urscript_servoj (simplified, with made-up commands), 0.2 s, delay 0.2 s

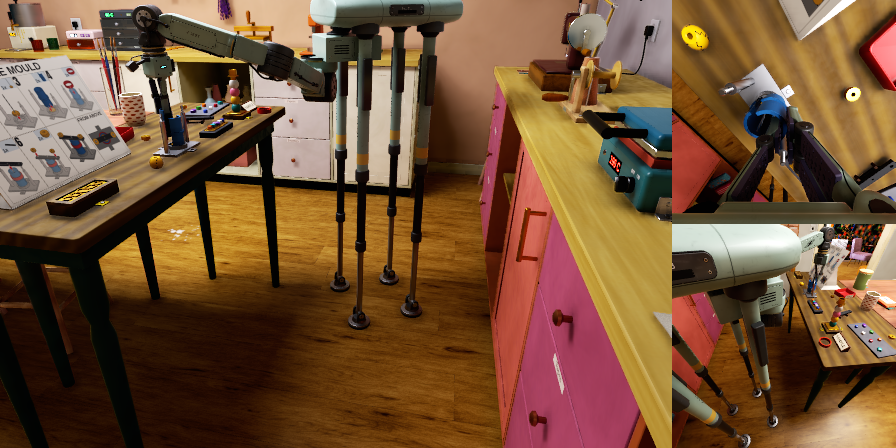R joints -60 109 77 70 75 109 -43, 759 219 991, -1 -1 -100, 47 -88 0, 6. Torso joints 570. Base. Camera 648 1724 1285, -24 -87 -43, -96 27 -1
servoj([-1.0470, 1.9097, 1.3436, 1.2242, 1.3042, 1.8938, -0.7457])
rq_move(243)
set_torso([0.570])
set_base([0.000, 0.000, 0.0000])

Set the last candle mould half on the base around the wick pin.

servoj([-1.0814, 1.8991, 1.3404, 1.2660, 1.3038, 1.8837, -0.7516])
rq_move(255)
